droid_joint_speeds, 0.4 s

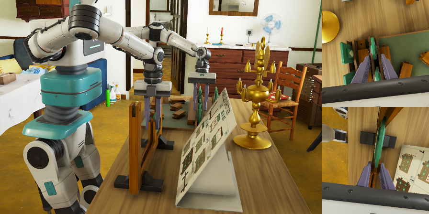R joints 115 34 -124 107 -76 66 -31, 437 -162 117, 1 -1 -100, 100 9 1, 24. L joints 96 41 -114 71 -59 62 -64, 569 220 86, 4 -37 -93, -99 -12 0, 36. Torso joints 387. Base. Camera 725 -1309 546, -21 93 -29, 97 23 3

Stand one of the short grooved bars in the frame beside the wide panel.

[0.05, 0.01, 0.03, 0.00, 0.04, 0.06, -0.02, 0.63, 0.01, 0.02, 0.00, 0.02, -0.01, -0.01, 0.01, 1.00, 0.001, 0.000, 0.000, 0.000]
